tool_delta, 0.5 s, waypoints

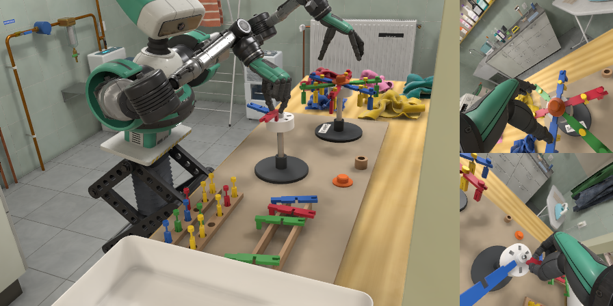R 98 427 1119, -3 99 -14, 90 -4 -44, 3, tips 15 34 124, 16 57 125, 6 45 62, -10 42 56, -22 42 51. L 324 374 1402, 0 100 -1, -97 0 25, 96, tips 15 12 123, 21 -106 124, 4 -106 125, -13 -107 122, -28 -104 102. Base. Camera 640, -3 44 90, 100 7 0

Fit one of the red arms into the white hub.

R493502504502518501497t502518493i503484494m500500500r500500500l501499500 L500500500
